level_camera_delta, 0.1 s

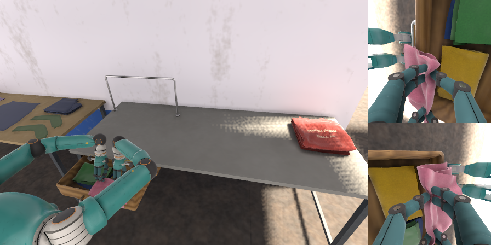R -406 859 723, -9 94 -33, -23 -34 -91, 1, tips 0 -7 144, 12 11 147, -12 11 146. L -523 860 752, -8 94 -34, 22 35 91, 4, tips 0 9 145, 12 -11 147, -12 -12 146. Base. Camera 1683, -3 55 83, 100 6 0

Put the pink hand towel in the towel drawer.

R503505510501500500499t500510496i500489495m500491496 L503505510501500500496t500486493i500511496m500510496
